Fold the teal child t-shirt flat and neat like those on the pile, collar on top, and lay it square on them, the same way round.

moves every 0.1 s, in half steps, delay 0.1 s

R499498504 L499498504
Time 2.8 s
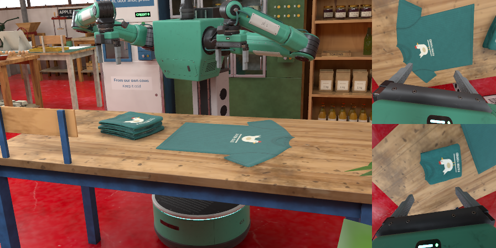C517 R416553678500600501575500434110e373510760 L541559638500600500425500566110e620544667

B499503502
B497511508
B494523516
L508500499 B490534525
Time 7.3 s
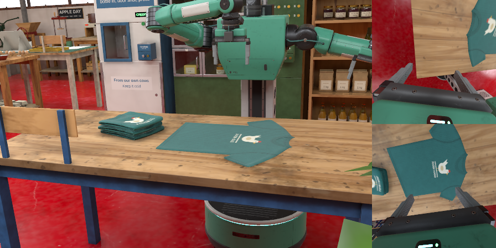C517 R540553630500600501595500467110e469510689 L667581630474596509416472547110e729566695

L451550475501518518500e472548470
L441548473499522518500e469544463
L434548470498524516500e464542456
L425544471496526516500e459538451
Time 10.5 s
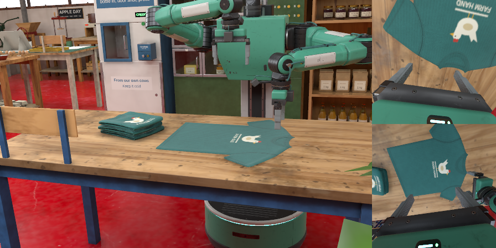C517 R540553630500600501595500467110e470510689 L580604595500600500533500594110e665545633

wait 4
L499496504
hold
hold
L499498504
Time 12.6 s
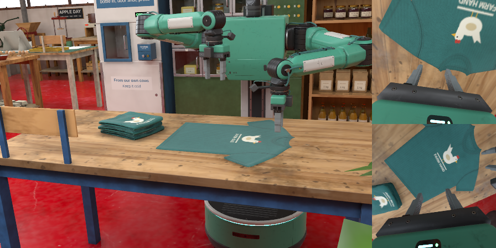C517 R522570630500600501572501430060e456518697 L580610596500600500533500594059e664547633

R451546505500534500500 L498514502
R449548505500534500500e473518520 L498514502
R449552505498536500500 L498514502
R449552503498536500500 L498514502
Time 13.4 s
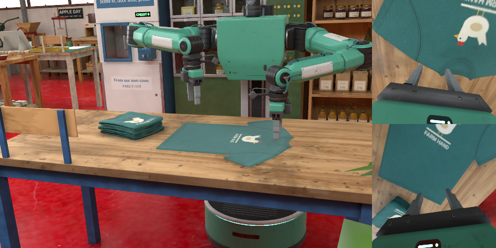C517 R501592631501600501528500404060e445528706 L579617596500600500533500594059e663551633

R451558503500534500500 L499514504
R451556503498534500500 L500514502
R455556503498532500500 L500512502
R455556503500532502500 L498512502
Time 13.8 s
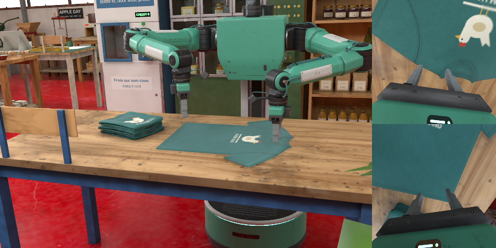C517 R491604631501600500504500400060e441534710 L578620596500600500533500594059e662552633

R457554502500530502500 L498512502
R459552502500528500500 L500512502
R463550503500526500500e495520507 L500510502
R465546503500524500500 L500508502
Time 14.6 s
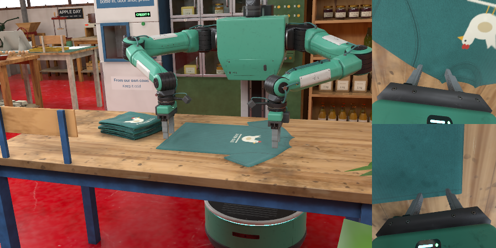C517 R476624632500600500469500405060e438543714 L577625596500600500533500594059e661555633

hold
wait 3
R502498502
R504496503 L502498500
hold
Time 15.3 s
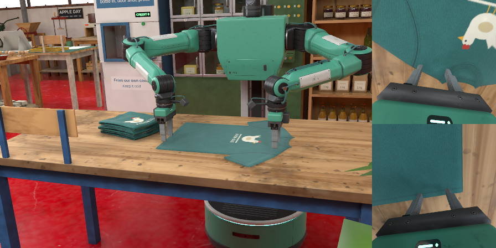C517 R475625632501600500467500406060e438543714 L578625596500600500533500594059e661555633

hold
hold
L502500502
R501506504500500502500 L504506501
R501514504 L506514499
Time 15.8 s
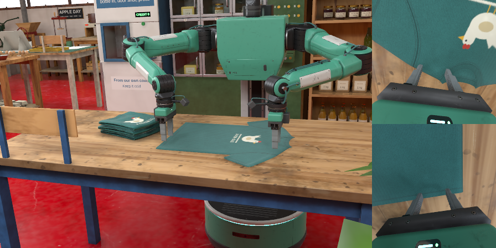C517 R475625632500600500467500406060e438543714 L578625596500600500533500594059e662555633

R501520504 L508518499
R499520504 L508518499
R499514504 L506512501
R500506502 L502508500
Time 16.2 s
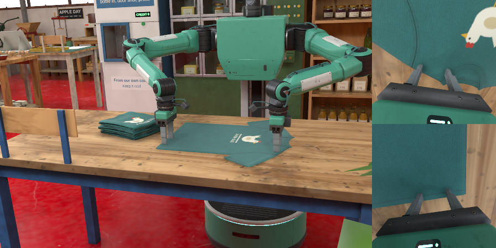C517 R475629632500600500467500406060e438545714 L579629595500600500533500594059e662557634

R500504502 L502506502
R500504502
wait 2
R500506502
L502504500
R500504502
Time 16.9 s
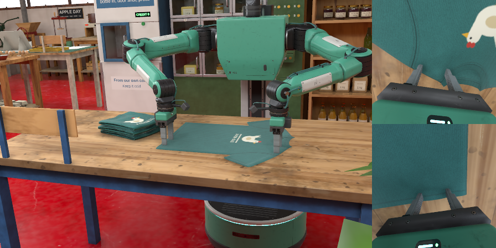C517 R475629632500600500467500406060e438545713 L579629595500600500533500594059e662557634

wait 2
R500504502500500500490 L502504502500502500492
R500504502500500500490
R500504502500500500490 L502504500500500500500
R500504502500500502503
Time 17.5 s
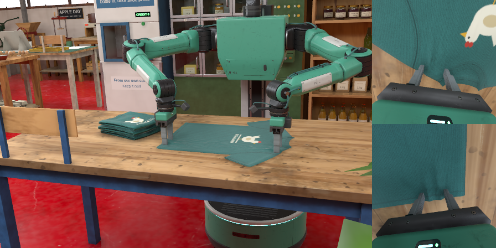C517 R475629632500600500467500406045e438545713 L579629595500600500534500594052e662557634

hold
hold
R500504502498500500492 L502504502500500500494
hold
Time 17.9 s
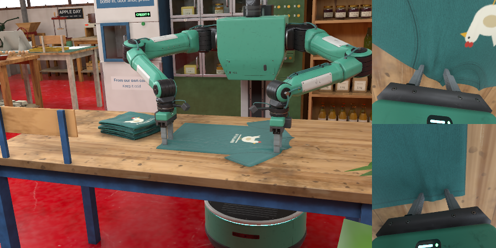C517 R475629632499600500467500406053e438545713 L579629595500600500533500594052e662557634

hold
hold
R500504502500500500495 L502504500500500500494
hold
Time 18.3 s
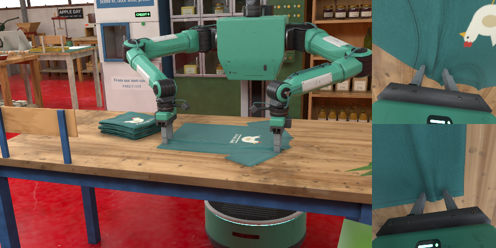C517 R475629632499600500467500406041e438545713 L579629596500600500533500594040e662557634

hold
hold
R500506502500500500493 L502506500498500498494
hold
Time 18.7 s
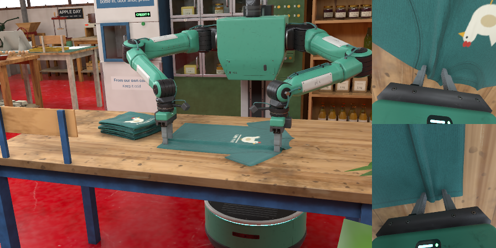C517 R475629633499600500467500405034e438545713 L579629595500600500533500594034e662557634

R500504500 L502504502
hold
R500504502500500500495 L502504500500500500494
R500504502
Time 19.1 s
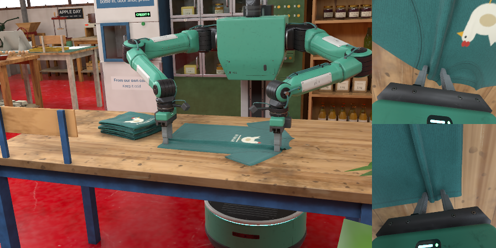C517 R476629632500600500467500405029e438545713 L579629595500600500533500594028e662557634

hold
hold
R500504502500502500493 L502506502500500500494
hold
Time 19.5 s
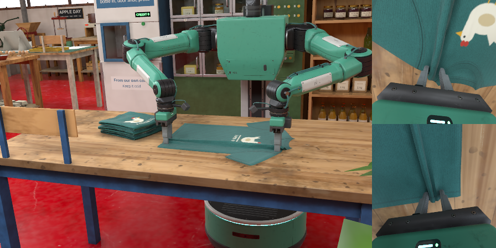C517 R476629632500600500467500406022e438545713 L579629595500600500534500594023e662557634

L502504502
hold
R500504502500500500494 L502504500500500500494
hold
hold
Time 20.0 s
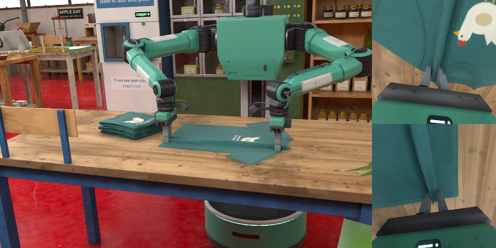C517 R476629633500600500467500406016e438545713 L579629595500600500534500594017e662557634

hold
R500506502500500500494 L502506502500500500493
hold
R500504502 L502504500
hold
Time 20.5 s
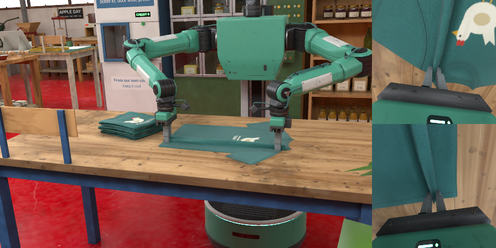C517 R476629632500600500467500406011e438545713 L579629595500600500534500594010e662557634

R500504502500500500496 L500504502500500500497
hold
R500506502 L502506502500500500503
hold
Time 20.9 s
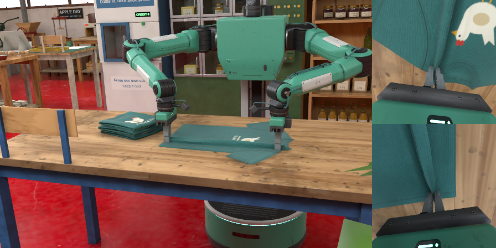C517 R476629632500600500467500406006e438545713 L579629595500600500534500594006e662557634

R500504502 L502504502500500498495
hold
hold
hold
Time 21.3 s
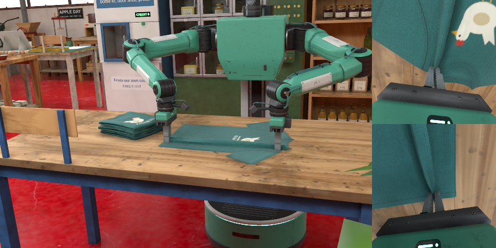C517 R476629632500600500467500406006e438545713 L579629595500600500534500594004e662557634

hold
L502506502
hold
hold
L502504502
hold
hold
R500506502
L502506502
R500504502
hold
hold
L502504502
hold
hold
hold
L502506502
hold
hold
L502504502
hold
R500506502
L502506502
R500504502
hold
hold
L502504502
hold
hold
hold
L502506502
hold
hold
L502504502
R500506502
hold
R500504502 L502506502
hold
hold
L502504502
hold
hold
L502506502
hold
R500506502
L502504502
R500504502
hold
L502506502
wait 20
R500498500
hold
hold
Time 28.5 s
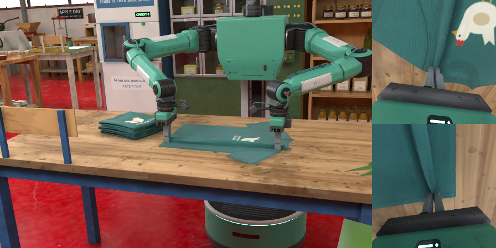C517 R475629632500600500467500406006e438545713 L579629595500600500534500594004e662557634

R502500502
hold
R500500502500500500509
hold
hold
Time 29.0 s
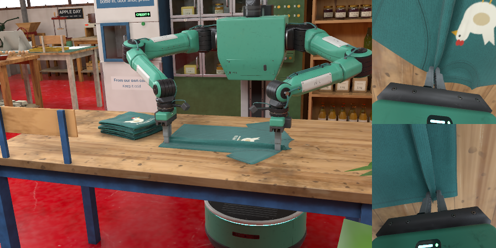C517 R475629632500600500467500406015e438545713 L579629595500600500534500594004e662557634

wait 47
R502500500500500500493
R502500500500500500493
R500500502500500500493
R500500502
hold
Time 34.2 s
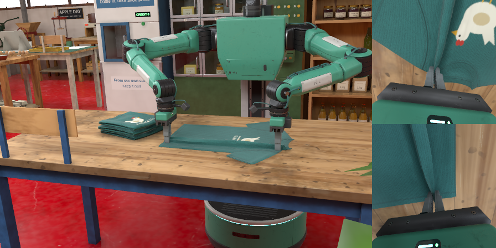C517 R475629632500600500467500406006e438545713 L579629595500600500534500594004e662557634

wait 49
R500490502 L502492502500498500500
R500480502 L502480500
R500468502498500500500 L500468500
R502462502 L500460500
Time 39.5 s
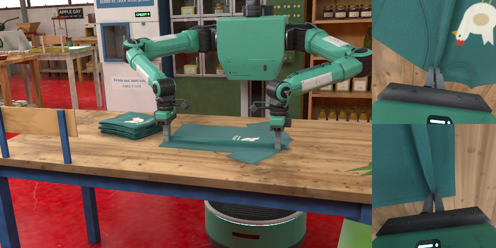C517 R475627632500600500467500406006e438544714 L579627595500600500533500594004e662556634

R500458500 L502456500
R500456498 L502456500
R500452498 L500454498
R500452500 L500452498
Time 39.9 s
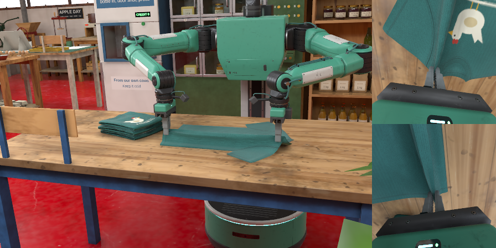C517 R475618632500600500467500406006e437540715 L579618595500600500533500594004e663553633

R498450498 L501450496
R501452496 L501452496
R503468496 L501468496e494482497
L502488500
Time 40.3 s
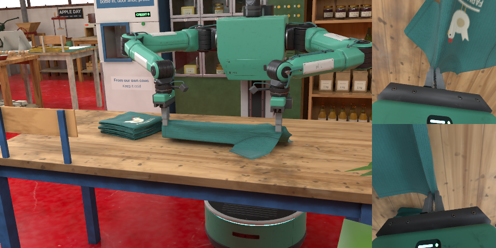C517 R475609631500600500467500406006e437537715 L579609594500600500533500594004e663549633

hold
R500498502
R500498502
hold
hold
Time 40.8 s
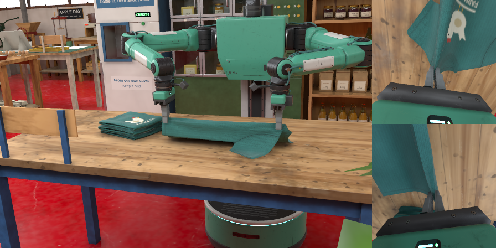C517 R475608631500600500467500406006e437537715 L579608594500600500533500594004e663548633

hold
R500494502 L502494500498500502500
R501472496498500502500 L501472496
R501448492 L501448492496500501500
R502438488498500502500 L502436488496500501500
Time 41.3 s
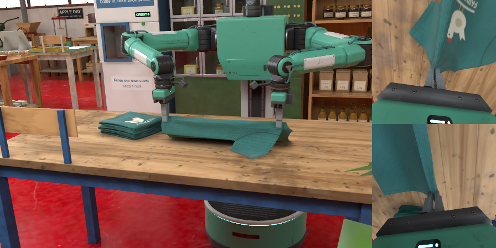C517 R475605630500600499467499406006e437536715 L579605593499600499533501594004e664547633

R502440486496500501500 L504440486496500501500
R503440482496500501500e512470488 L504440484496500501500
R505440481496500501500 L505442482496500501500
R505440481495500503500e509484491 L505440481496500501500e492470499
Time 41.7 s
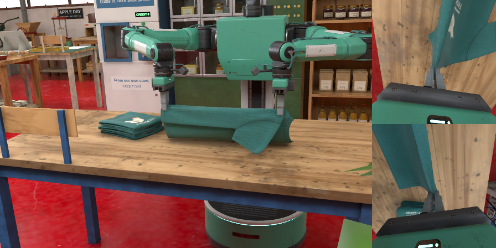C517 R475591626499600496467496406006e439529714 L580591589498600496533504594004e664541633

R503440480495500503500e514478486 L505440481496500501500
R501440480496500501500 L503438480494500501500
R501438478496500501500 L503440480494500501500
R501440478496500501500 L503440480494500501500
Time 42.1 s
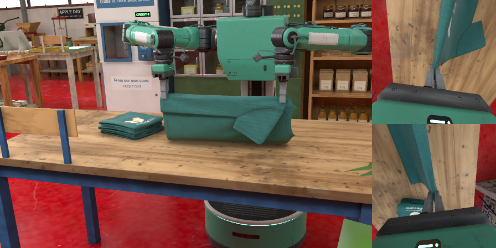C517 R476579621497600493467493406006e441524712 L580579585497600493533508594004e663535633

R501442478493500503500 L503442478494500501500
R499442478493500503495 L501442478494500501500
R499442480 L499442478e482470499
R497444477496500501500 L499444478494500501500
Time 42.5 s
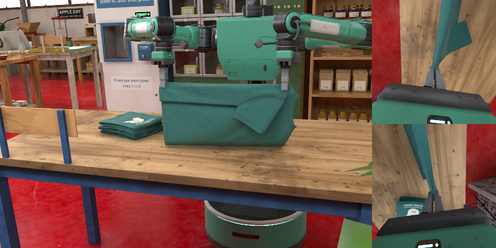C517 R476567616496599490467489406004e444519709 L580567580496599489533511594004e661530633

R500446476493500503500 L499446478493500503500
R500446476493500503500 L500446476493500503500
R498446475493500503500 L500446476494500501500
R498448475494500501500 L498450475494500501500
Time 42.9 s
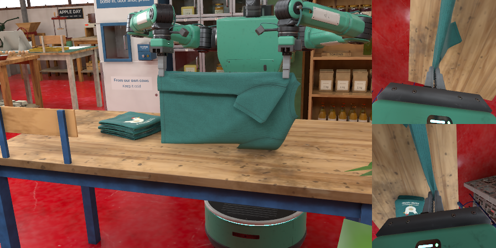C517 R475556610494599486468485407004e448514706 L580556574495599485533515593004e658524633

R495450477493500503500 L496452475494500501500
R495454477493500503500 L498452475493500503500
R498454475493500503500 L498454475493500503500
R498456475494500501500 L498456475493500503500
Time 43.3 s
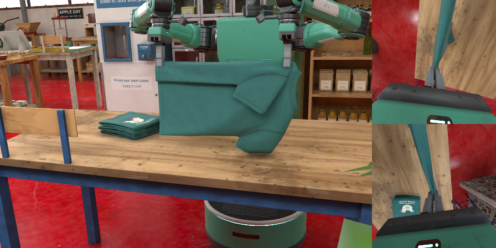C517 R474547605493598482468481407004e452511703 L579547569493598482532519593004e654520633

R497458477493500503500 L498458475494498501500e471476502
R495462479493500503500 L497462477494500501500e473476502
R497464479493500503500 L495464479494500501500
R497466481 L497466481494500501500
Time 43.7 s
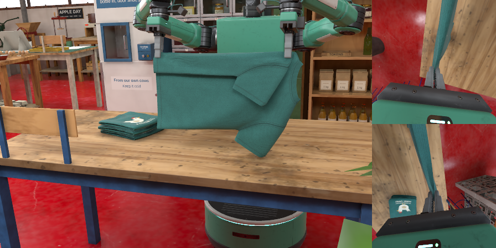C517 R474539600492597478468477408004e457507701 L579539563492597478532523592004e649516633

R499468482496500501500 L497470481494500501500
R496472483494500501500 L498472484
R498476488 L498476486496500501500
R499484494 L499484494
